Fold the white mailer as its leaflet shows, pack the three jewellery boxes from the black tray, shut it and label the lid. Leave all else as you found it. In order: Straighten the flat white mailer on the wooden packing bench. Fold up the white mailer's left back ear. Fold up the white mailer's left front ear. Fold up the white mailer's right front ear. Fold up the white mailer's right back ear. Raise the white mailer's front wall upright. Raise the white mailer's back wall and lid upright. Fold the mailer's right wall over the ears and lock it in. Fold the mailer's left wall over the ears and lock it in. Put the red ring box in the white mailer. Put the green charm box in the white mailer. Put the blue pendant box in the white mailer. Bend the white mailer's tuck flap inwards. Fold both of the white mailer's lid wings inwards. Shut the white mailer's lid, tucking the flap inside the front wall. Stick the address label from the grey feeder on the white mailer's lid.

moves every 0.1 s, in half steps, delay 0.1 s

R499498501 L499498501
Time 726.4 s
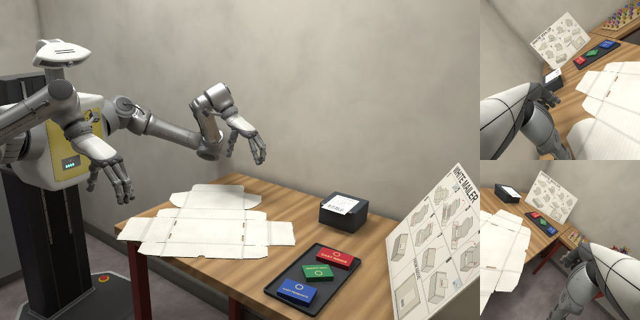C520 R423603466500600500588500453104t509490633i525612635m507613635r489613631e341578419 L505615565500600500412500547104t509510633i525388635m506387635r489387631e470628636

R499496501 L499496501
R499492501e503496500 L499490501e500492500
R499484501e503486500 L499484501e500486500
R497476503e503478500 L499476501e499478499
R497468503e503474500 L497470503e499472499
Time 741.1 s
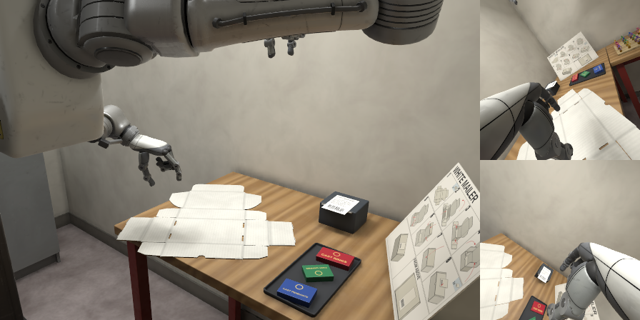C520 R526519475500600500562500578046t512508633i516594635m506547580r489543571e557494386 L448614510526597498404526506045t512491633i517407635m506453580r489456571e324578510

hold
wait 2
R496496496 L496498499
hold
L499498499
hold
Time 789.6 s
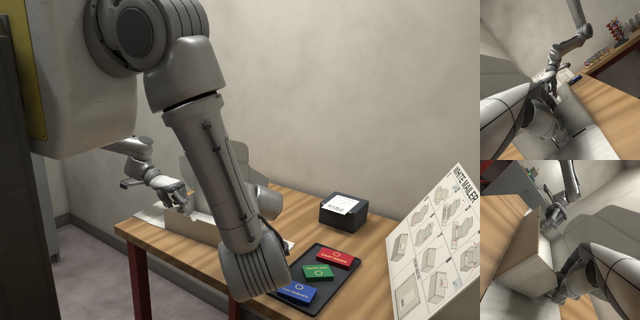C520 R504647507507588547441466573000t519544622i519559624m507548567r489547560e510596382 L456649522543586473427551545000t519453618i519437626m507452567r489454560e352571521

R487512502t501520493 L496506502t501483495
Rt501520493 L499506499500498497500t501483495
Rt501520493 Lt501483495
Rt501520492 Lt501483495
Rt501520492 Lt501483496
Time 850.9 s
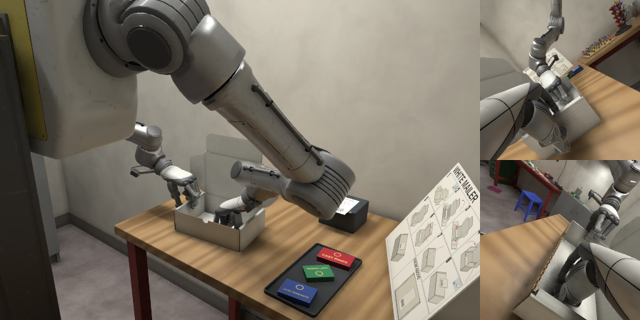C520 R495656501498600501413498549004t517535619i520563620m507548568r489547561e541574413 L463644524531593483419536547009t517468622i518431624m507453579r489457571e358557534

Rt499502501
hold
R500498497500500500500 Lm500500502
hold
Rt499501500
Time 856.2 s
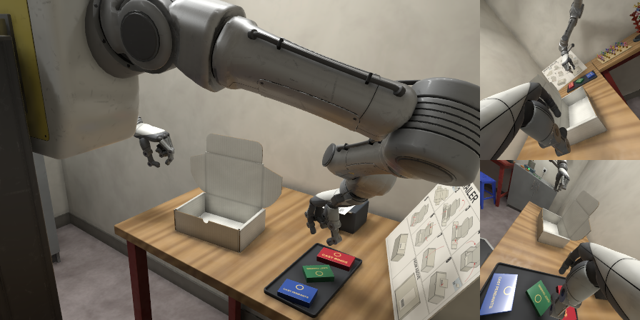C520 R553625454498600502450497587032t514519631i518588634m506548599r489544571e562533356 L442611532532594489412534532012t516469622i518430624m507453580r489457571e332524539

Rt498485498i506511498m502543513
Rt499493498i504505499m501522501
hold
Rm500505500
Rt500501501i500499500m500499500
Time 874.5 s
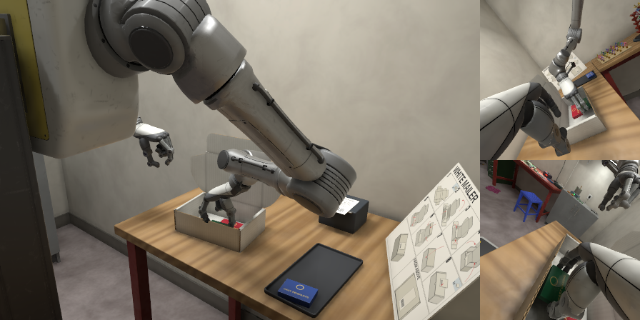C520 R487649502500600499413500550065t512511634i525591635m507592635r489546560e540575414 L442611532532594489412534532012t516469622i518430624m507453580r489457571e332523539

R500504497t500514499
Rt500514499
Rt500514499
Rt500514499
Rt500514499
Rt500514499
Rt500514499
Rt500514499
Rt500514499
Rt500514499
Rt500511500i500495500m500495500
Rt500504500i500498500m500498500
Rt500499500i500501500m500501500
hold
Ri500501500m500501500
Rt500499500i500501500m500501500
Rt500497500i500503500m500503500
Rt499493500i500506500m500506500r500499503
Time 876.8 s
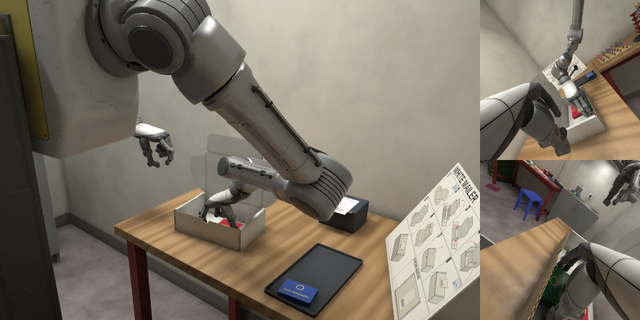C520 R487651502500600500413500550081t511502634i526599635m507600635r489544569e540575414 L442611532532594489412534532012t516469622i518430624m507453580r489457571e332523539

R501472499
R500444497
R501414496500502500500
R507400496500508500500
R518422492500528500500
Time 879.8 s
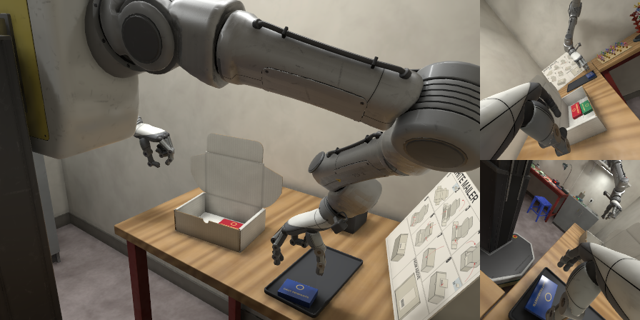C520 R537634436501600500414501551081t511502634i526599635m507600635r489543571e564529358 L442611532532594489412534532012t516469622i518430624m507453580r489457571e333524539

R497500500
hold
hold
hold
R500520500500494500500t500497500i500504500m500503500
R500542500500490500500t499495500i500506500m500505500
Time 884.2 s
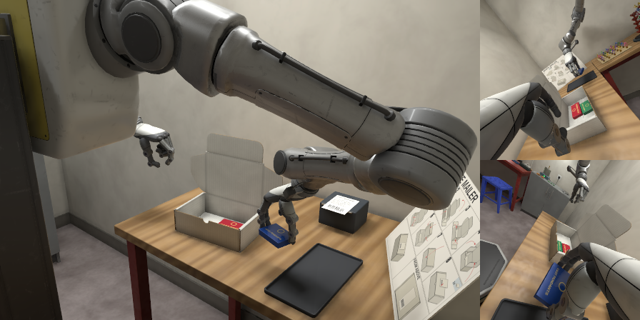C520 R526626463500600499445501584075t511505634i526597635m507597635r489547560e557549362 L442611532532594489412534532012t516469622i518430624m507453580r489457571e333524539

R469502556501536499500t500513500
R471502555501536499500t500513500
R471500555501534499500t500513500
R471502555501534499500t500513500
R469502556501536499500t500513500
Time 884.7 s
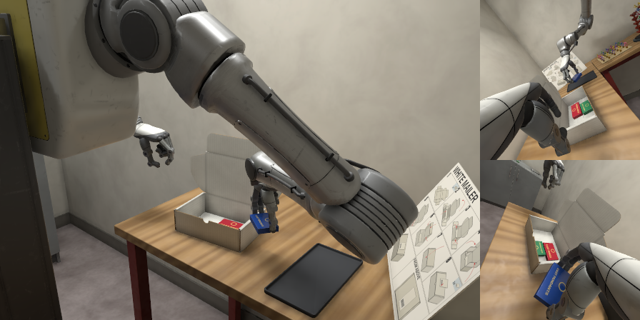C520 R518626478500600500475500597075t511505634i526597635m507597635r489547560e543572370 L442611532532594489412534532012t516469622i518430624m507453580r489457571e333524539

R466502556500536500500t500513500
R461502556500534500500t500513500
R454502558500534497500t499513500
R442502561500534497500t499513500
R433504563500534497500t499513500
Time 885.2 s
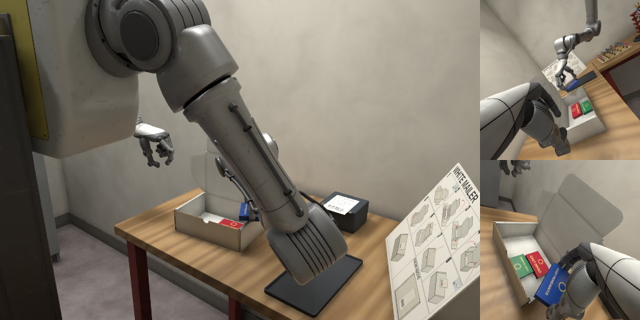C520 R509626493499600500505500600075t511505634i526597635m507597635r489547560e528587383 L442611532532594489412534532012t516469622i518430624m507453580r489457571e333524539

R423504562499532499500t499513500
R414504559500530500500t499513500e406534582
R411504559501530499500t499513500e412522582
R410506558501528499500t499513500e440504587
R418520552500524500500t499513500e474490583
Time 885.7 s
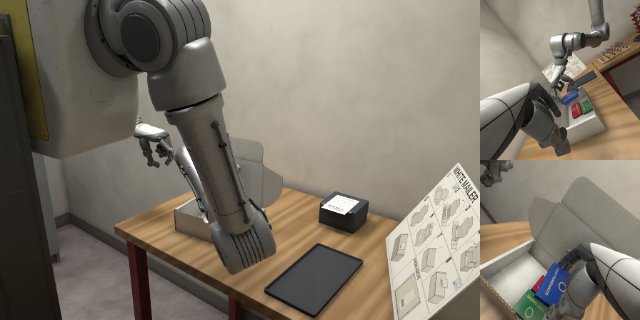C520 R486628512499600500538501592075t511505634i526597635m507597635r489547560e500597409 L442611532532594489412534532012t516469622i518430624m507453580r489457571e333523539

R435540543500522500500t499513500e471492566
R464568524t499513500e470500529
R487588505t499513500e482504499
R500582494501500501500t499513500e491504492
R503564494t499513500e494502495
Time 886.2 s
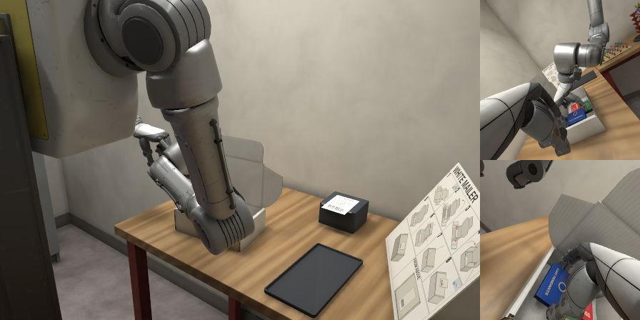C520 R474644521500600499550501587075t511505634i526597635m507597635r489547560e495597416 L442611532532594489412534532012t516469622i518430624m507453580r489457571e333523539

R503536494t499513500
R501510496t499513500
Rt499513500
Rt499513500
Rt499513500
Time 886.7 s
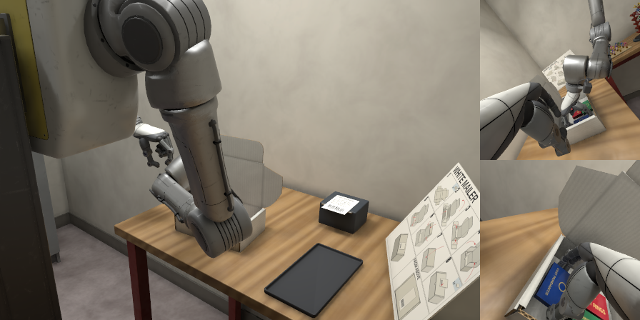C520 R474651520499600500550501587075t511505634i526597635m507597635r489547560e494597415 L442611532532594489412534532012t516469622i518430624m507453580r489457571e333523539

Rt499513500
Rt499513500
R503498497t499513500
Rt499513500
Rt499513500
Rt499513500
Rt499513500
Rt499507500i500497500m500497500 L506488503494490495500t500503500i500497500
Rt500499500i500499500m500499500 L516472515485474486500t499506500i499493500
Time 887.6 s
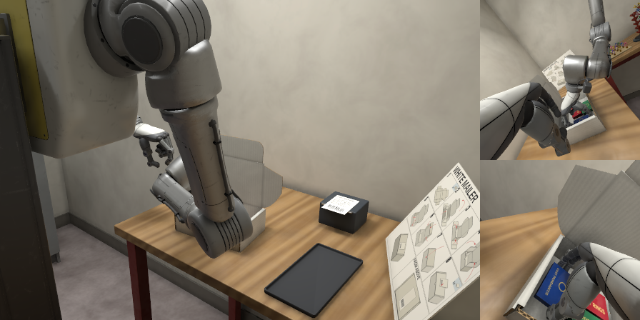C520 R475651520499600500550501587075t511505634i526597635m507597635r489547560e494597415 L442611533533594488412535531012t516470622i518430624m507453580r489457571e333523539

Ri500501500m500501500 L522462521478462482500t499509500i499490500
L525460520474458481500
R500484497t500501500i500502500m500501500 L529460519471460481500
R501462496t500499500m500502500 L530464515468460484500
R503434497t499495500i500505500m500506500 L532466513464462488500
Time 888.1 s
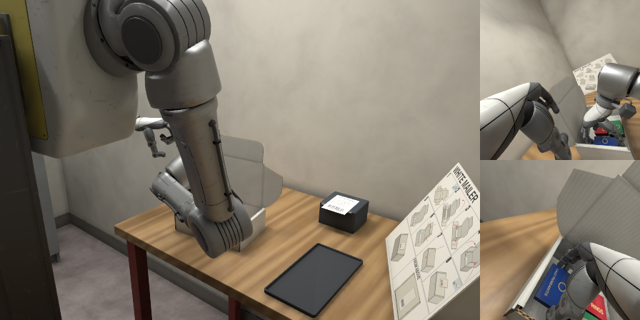C520 R475649520499600500550501587079t511503634i526599635m507598635r489547560e494597415 L449600539552583482415551489026t515479622i517419624m507453580r489457571e328527535

R501410499t499494500i500505500m500507500r500498505e510494515 L533468512462466491500
R515404487501494499500m500505500e533492506 L531472510462468494500
R539418465506486497500r500499506e569488479 L531476508459470497500
R561442444508478497500r500499506e592486446 L533478506456470497500
R577460433508472497500r500499505e598480422 L534478505456474500500e542470526
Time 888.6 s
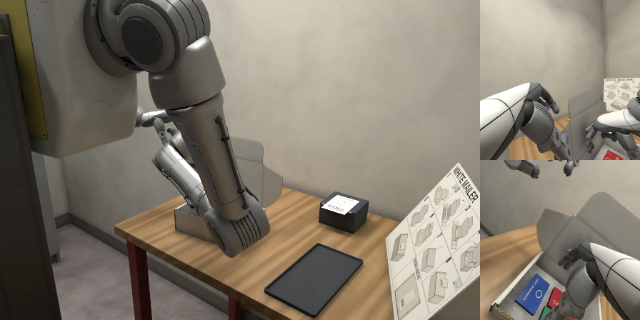C520 R482626514501600504541496591091t510497634i526604635m507605635r489545567e508595410 L459592542565569470430540441026t515479622i517419624m507453580r489457571e335522540

R583470427511470497500r500499504e600470405 L533480500455476501500e549460530
R583474427511470497500e600456399 L531482502453476500500e552460527
R583474427511470497500e599442398 L530484503453476500500e552464524
R581474428511470497500 L530484503455476501500e553464522
R563478444508476497500 L523488502465482502500e544470517
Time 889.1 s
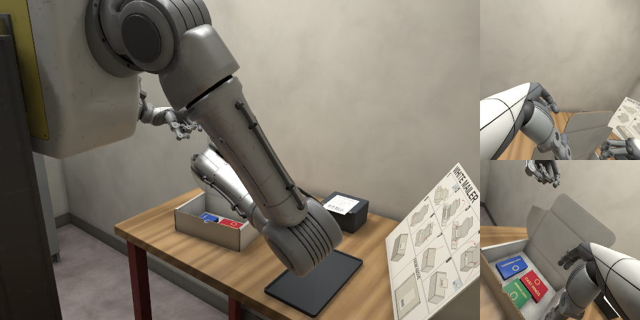C520 R502619497502599514516486598091t510497634i526604635m507605635r489544571e530586387 L467588543573555459445510417026t515479622i517419624m507453580r489457571e345514546

R529488472503488500500 L511492500e524482509
R505498494 L501496499497498500500e509498503
Le504500501
R497498500
L499498499
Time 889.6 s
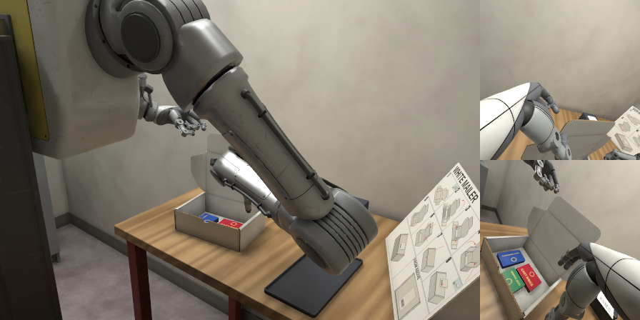C520 R508617492501599517508483598091t510497634i526604635m507605635r489544571e539577377 L470586543575550457450500413026t515479622i517419624m507453580r489457571e350510548

hold
hold
L500498497
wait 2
Ri499501500m500498500
Rt500498500i497503500m499485498
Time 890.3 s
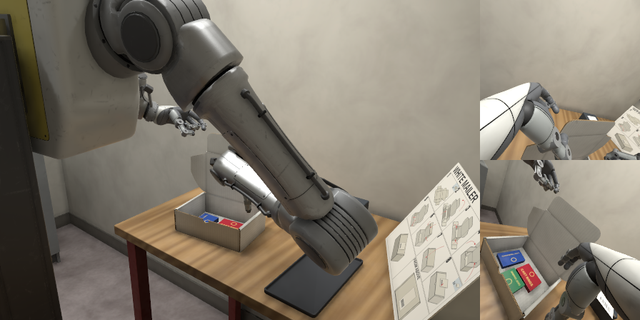C520 R509617492501599517508483598091t510497634i526604635m507605635r489544571e539577377 L470586543575550457450500413026t515479622i517419624m507453580r489457571e351510548

Rt499496500i494505500m498457481
Rt499494499i492506499m499450461
Rt499495499m501463451
hold
Ri499501500
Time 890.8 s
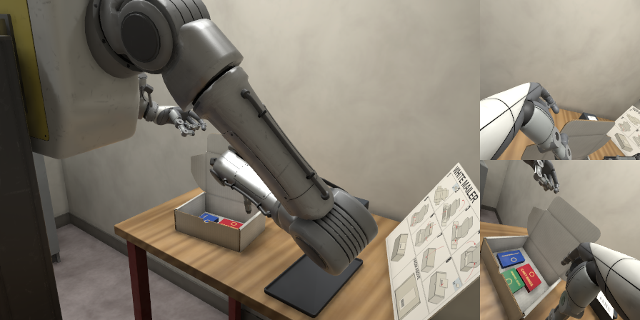C520 R509617492501599517508483598073t509491633i518612634m506551596r489544571e539577377 L470586543575550457450500413026t515479622i517419624m507453580r489457571e351510548

Rm500499496
Rm500500498
R501498499501498501500t501505501i500498501 L504500496t500498500i500502500
R508496497502486504500t501508501i499496501 L521512487t501494500i501506500
R517494497502472507500t502511501i500493501 L539524479499500501500
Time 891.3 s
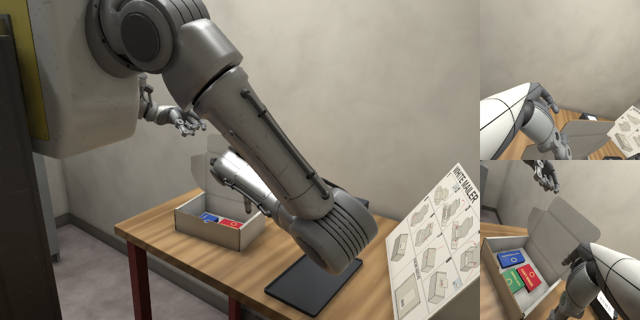C520 R509617492500599517506483598070t509493633i517611635m507547580r489544571e542575376 L471587543575550457450500413025t515478622i517420624m507453580r489457571e353511549

R523492496502466510500t502511500i500491500 L550530473t501495500i501506500
R525490496502466510500t502510499i500490500 L549526474499500501500t501496500i501506500
R523490496502466510500t502510495i500490498 L528516482t501496500i500506500
R520490497502466510500t502510492i499490495 Lt501495500i500506500
R517488497503466508500t503510490i500490492 Lt501495500i500506500
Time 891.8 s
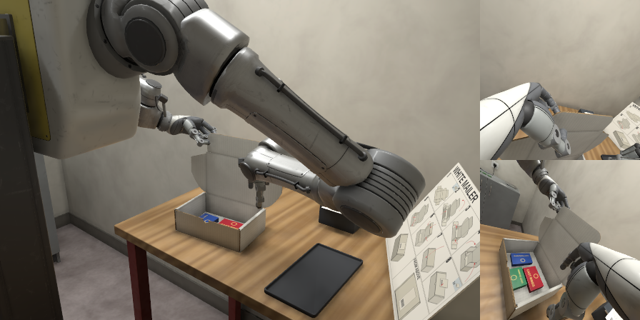C520 R514615492489598517480481596047t512509632i517596635m507547580r489544571e556559377 L481593538574550456450498413013t516471622i518429624m507453580r489457571e363516550

R518488498503466508500t501505494i500491490 Lt501495500i501506500
R518490501504464507500t501503497i500496495 L499498499t501495500i501506500
R516490501506466505500t500501499i500496497 Lt501495500i501506499
R506492503504472507500t500501499i500497499e537356615 Lt501495500i501506499
R509494503503480503500t500501499e521350635 Lt501495500i501506500
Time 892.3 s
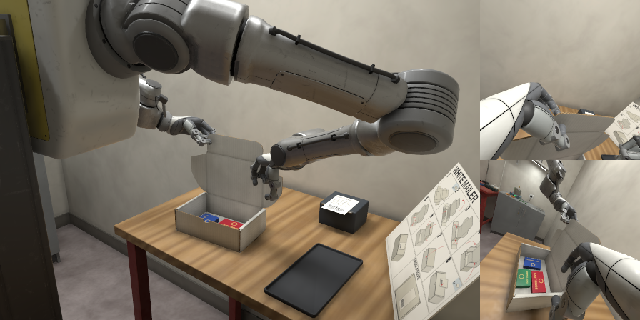C520 R518613492477596516451475584031t514518623i516584625m507547580r489544571e570531390 L481593537574550456450498413001t517463622i519438624m507453580r489457571e363516550

R510496501504484498500t500502499e500360643 Lt501495500i499500500
R516492498504484498500t500505500i501494498m500500499r500500499e480374646 Lt501495500i499498500e503504500
R523486499506476497500t500501500i500500499m500500501r500499500e471410618 Lt500496498i501506497e507498501
R520488502507468496500i500501500m500500501e476454579 L497498497501500499500t501488494i503517491m500500497r500500497
R514492500508466497500t500499500e483488550 L497498494514500491500t502481490i505524485
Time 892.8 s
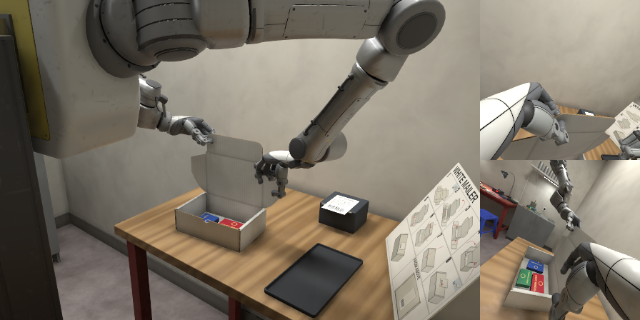C520 R522611493473595516435470569025t515521622i517579623m507547580r489543571e569497426 L481593538574550456450499413000t518457622i520441624m507453580r489457571e363516550

R511494500510466498500e487502537 L495498490528500485500t502478489i504523485m500500496r500500497
R510492501513466498500e490506529 L493498487531500482500t502478489m500500497r500500497
R509492503514468497500e493512519 L491500489532500481500t502477488m500500497r500500497
R510494504514470494500e495510514 L493500490532500481500t503477488m500500497r500499497
R510494504515470495500e496518513 L493500487532500481500t503477488m500500497r500499497
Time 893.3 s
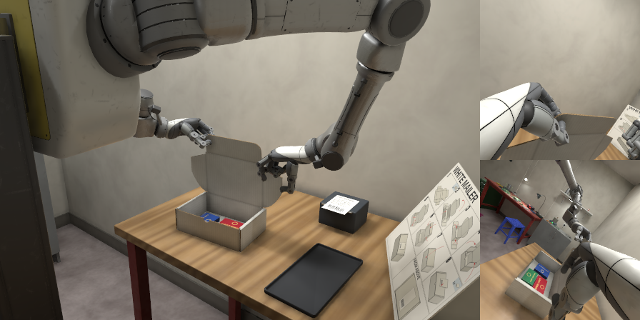C520 R526609493471594519416466541027t515521622i517580623m507547581r489543571e567497430 L480593536581549468451527417000t518457622i520443623m507453574r489456565e356529546

R511492505515470495500e497518509 L493502487532500481500t503476488m500500497r500499497
R510494504517470494500e499520504 L494504486533498479500t502476488m500500497r500499497e490538488
R509494505520472494500e500522503 L491506483532498478500t502476488m500500497e485562472
R510494507520472494500e499520501 L490508482530500479500t502476488i505523484m500499497r500499498e480572462
R507492507518472492500e500522500 L487512479532500481500t502476487r500499499e488562466
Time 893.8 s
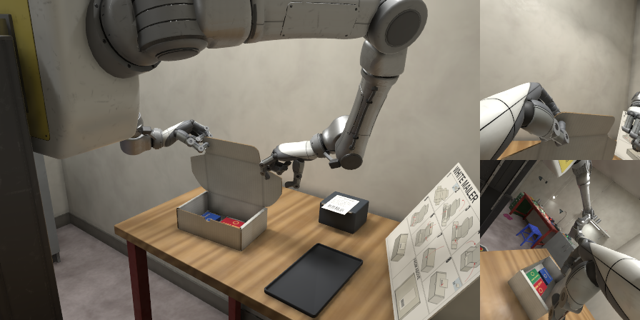C520 R529608495471592525407467513027t515521622i517580623m507547581r489543571e568501430 L479594533588542481458555428000t518458622i519443624m507453570r489455561e352540541

R507494507520472494500e501522499 L487516479535498481500t502476488m500499499r500499499e501534484
R507494507521474492500e501522499 L488518483532498481500t502477488e502552472
R507496507521474492500e500520497 L491520483532500481500t502477488e500560465
R507494507521474492500e500520497 L490524485533500482500t502477488e510550471
R507496507521476492500 L493524487532500481500t502477488i505523483e521544478
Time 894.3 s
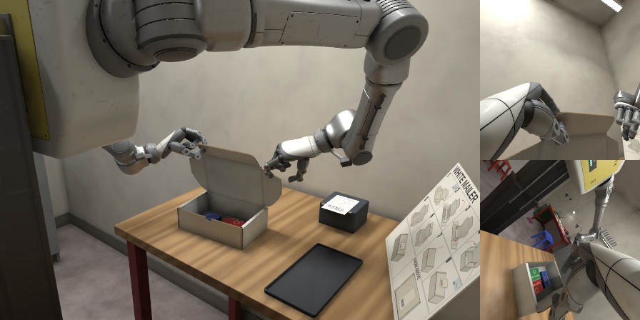C520 R532606498469588536405475479027t515521622i517580623m507547581r489543571e568506428 L476597528595529492471582451000t518457622i520443624m507452568r489453560e350556532

R506496508524476492500 L494526489532500481500t502477488i505523484e528542479
R505494510524476492500 L494526492532498481500t502477488e530538479
R506494508522476491500 L497528494531498482500t502478488
R507496507522476491500 L497530497532500483500t502478488
R506496508524476492500 L500532500532500483500t502478488
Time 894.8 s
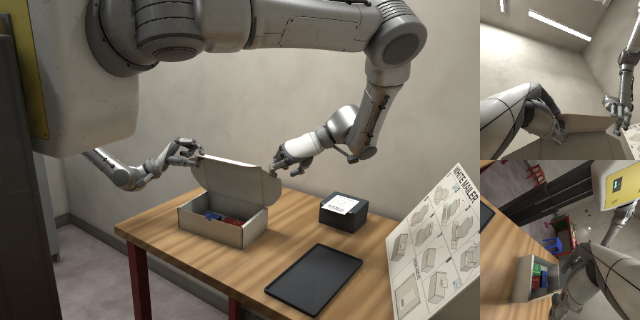C520 R534605501466582547412490454027t515521622i517580623m507547581r489543571e568507429 L474602526599512499488597479000t519456622i520443624m507452568r489453560e357566527

R504496507522478494500 L501530501528500485500t502478488
R502498504513488495500 L501522501515500492500t502478489
Lt502478489
Lt502478488
Lt502478488
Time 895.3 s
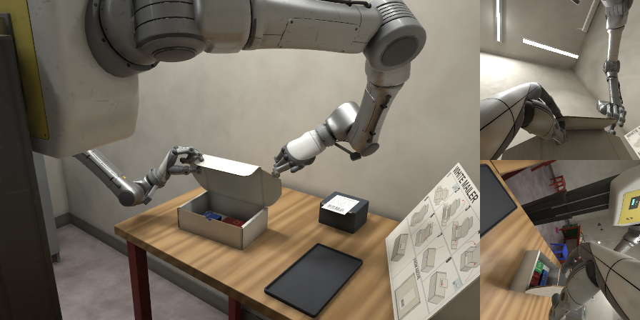C520 R534605502463577553418501443027t515521622i517580623m507547581r489543571e568508429 L474605526600502500498600496000t518457622i520442624m507452568r489453560e362570524

Lt502478488
Lt502478488
Lt502478488
R499498501 Lt502478488
Lt502478488
Lt502478488
Lt502478488
Lt502479489i505522485
L502498504489500509500t501489496i502512494
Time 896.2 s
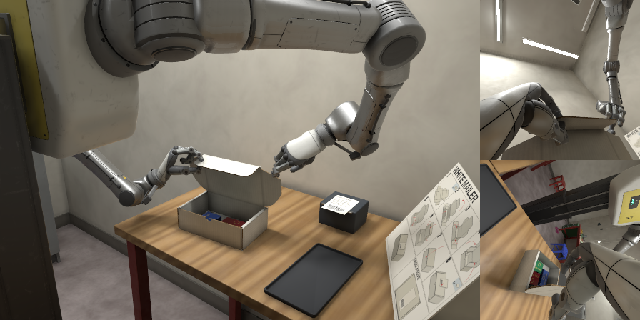C520 R534604503464577553418500443027t515521622i517580623m507547581r489543571e568508429 L474605526600502500498600496000t518457622i520442624m507452568r489453560e362570524

L504486507472500518500t500501500i500501500e475474521
L506478508461500524500i500499500e465462525
L505472510460500525500e463458525
R497498497 L503470508461500524500t500501500i500499500e467458524
L503470506461500524500t500502500i500499500e472456523
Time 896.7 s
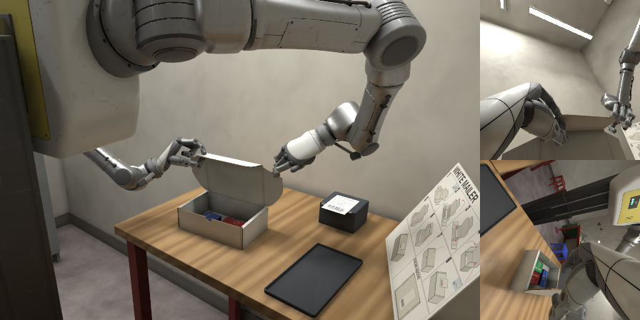C520 R534605503463577553418500443027t515521622i517580623m507547581r489543571e568507429 L476601528598518497482593468000t518458622i520440624m507452568r489453560e355563528

L499470507464500521500t499505500i499495499m500500501r500501501e474456522
L492474509468500519500t499508500i499491499m500501506r500502505e475458521
L465472511476502516500t498511500i498488499m500502508r500501506e461448518
L428466515488506513500t498512500i498489500m500501508r500501506e438428516
L426472521507516510500t498512500i498491500m500500506r500501506
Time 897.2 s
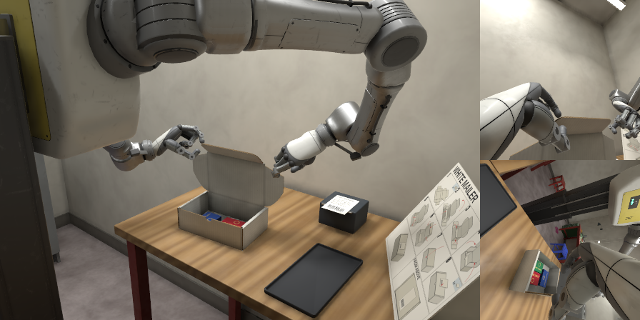C520 R535605503463577553418500443027t515521622i517580623m507547581r489543571e568507429 L468593531593535488464574444014t516470622i518427624m507454576r489455566e341546535

L450488521533528506500t498510500i499492500r500501505
L474502519548536504500t499505500
L486508515552538503500i500498500m500500501e526468525
L492510514554538501500e539468529
L495510514554538501500
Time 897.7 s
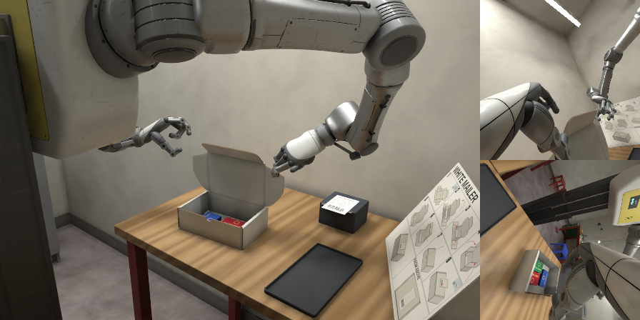C520 R534605503463577553418500443027t515521622i517580623m507547581r489543571e568508429 L460594536585547477450586492026t515479622i517419624m507453580r489456571e341534540

L495510511552538500500
L496510510552538500500
L498510511552538503500
L499510513552538503500
L500510511552538503500e553466522
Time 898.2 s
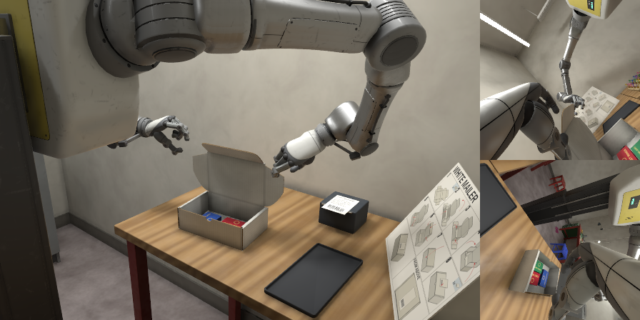C520 R534605503464577553418500443027t515521622i517580623m507547581r489543571e568507429 L458598540576560476457575551026t515479622i517420624m507453580r489456571e352526546

L499510510554538501500e556464522
L499510510554538501500
L497510509552538503500
L496510510552538503500
L497510509552538503500
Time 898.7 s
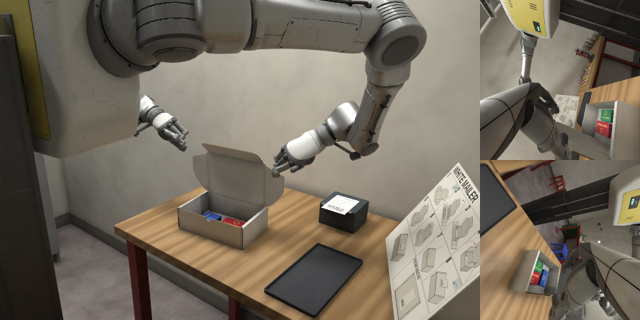C520 R534605503464577553418500443027t515521622i517580623m507547581r489543571e568507429 L458601543569571483480541589026t515479622i517420624m507453580r489456571e361518550

L497510509552538503500
L497512509552536503500
L497508506537526502500
L499500501516512501500
hold
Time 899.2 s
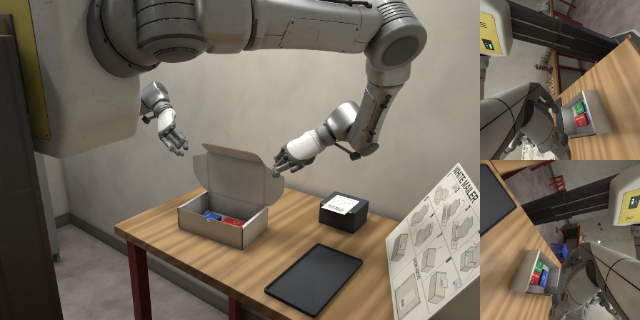C520 R534605503463577553418500443027t515521622i517580623m507547581r489543571e568507429 L457605547565576494508500600026t515479622i517420624m507453580r489456571e368508552

hold
hold
hold
R496512510t500502500i500498500 L511512500t500498500i500502500
R491526522501500499500t501505500i501495500 L526526502503500500500t501495500i501505500e540526502
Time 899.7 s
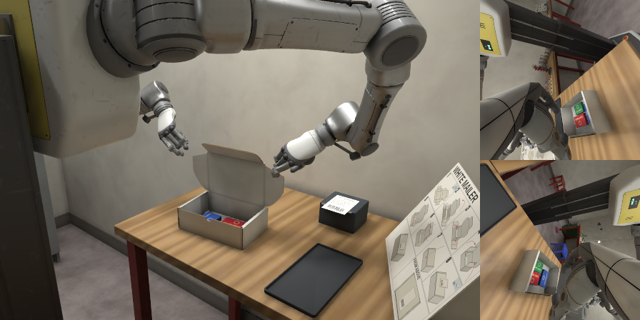C520 R534605503464577553418500443027t515521622i517580623m507547581r489543571e568507429 L458605547564576495509500600026t515479622i517420624m507453580r489456571e369508552

R490532529 L531532505t501495500e542526499
R490530529503500500500t501504500i501495500 L531530505501500499500t501495500i501505500
R488528527504500498500t501504500i500496500 L533530503503500497500t501495500i500505500
R488526524t501504500i500496500 L528526502t501495500i500505500
R493514513t501504500i500496500 L516514501t501495500i500505500
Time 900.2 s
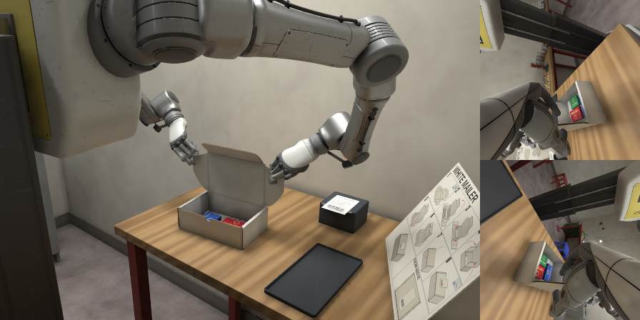C520 R532614511464576554418502443016t516527622i518573623m507547581r489543571e564516436 L467614548565576495509498600014t516471622i518428624m507453580r489456571e378515551

R496504502t501504500i501496500 Lt501495500i501505500
Rt501504500i501495500 Lt501495500i501505500
Rt501504500i501495500 Lt501495500i501505500
Rt501504500i500496500 Lt501495500i500505500
Rt501504500i500496500 Lt501495500i500505500
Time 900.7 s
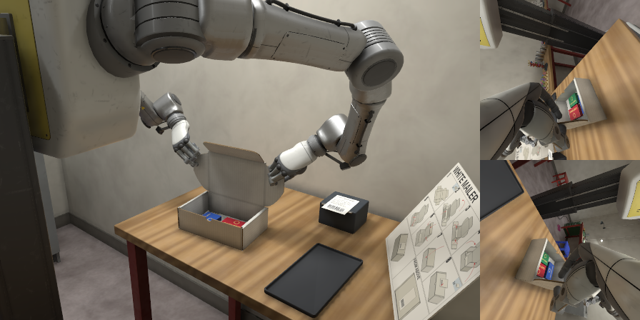C520 R531615512464576554418502443007t517534622i519566623m507547581r489543571e563518437 L468615549565576496509498600003t517464622i519435624m507453580r489456571e381517551

Rt501504500i500496500 Lt500501500i500505500
R497498497500502500500t500504500i500495500 L498498496500498500500i501505500
R494498492500514500500t500504500i500495500 L497498489500486500500i501505500
R488498486499528501500t500499500i501495500 L494500480499472501500t500498500i500501500
R483498484499534501500t500499500i501495500 L494498478497466500500t501491498i501505497m500500499r500500499
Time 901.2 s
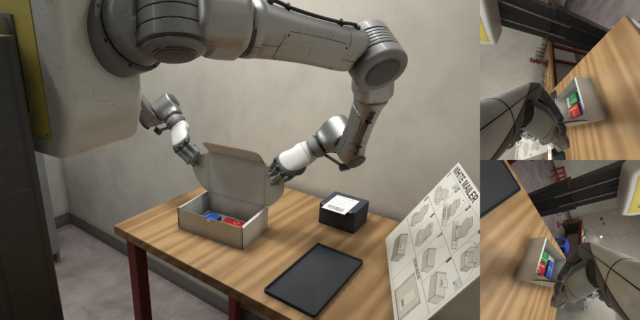C520 R531615512468576557414502449000t518538622i519560624m507547581r489543571e564517435 L468615548565576501501498600000t517464622i520442624m507453580r489456571e379517551

R480498484499536501500t500503499i500498499m500500499r500501500e516496463 L494496478497464500500t502483494i503512492m500500497r500500497
R480498486499536501500t501512496i501493495m500500497r500501498e514500459 L495498476499464499500t503476489i504519486m500500496r500500497
R481498488501534501500t502521492i503485490m500500496r500500497e513510457 L499498477501464499500t503475488i501518487r500500497
R478498488503534500500t503524490i504481488r500500497e511516456 L501498476501466499500t503475488i499516489m500500497r500500497
R477498489503536500500t503525489i505480487m500500497r500500497 L502498477501466499500t503475488m500500497r500500497
